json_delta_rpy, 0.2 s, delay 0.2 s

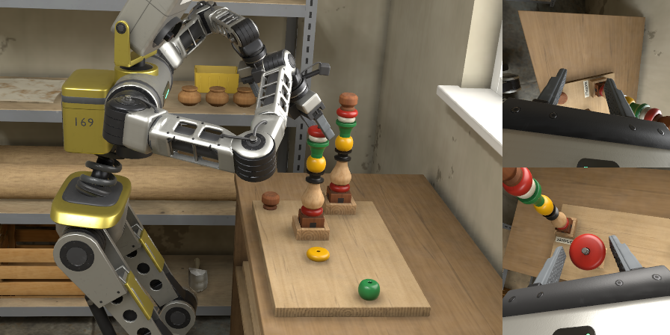R 485 -13 307, 53 29 -80, 48 -88 0, 70. L 376 265 298, 41 24 -88, 91 -21 37, 60. Base. Camera 311 -1813 921, 1 93 -37, 100 1 5

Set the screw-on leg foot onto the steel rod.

{"right": {"position": {"x": -29.7, "y": -10.6, "z": -0.4}, "rotation": {"roll": 0.1, "pitch": 0.0, "yaw": 0.3}}}
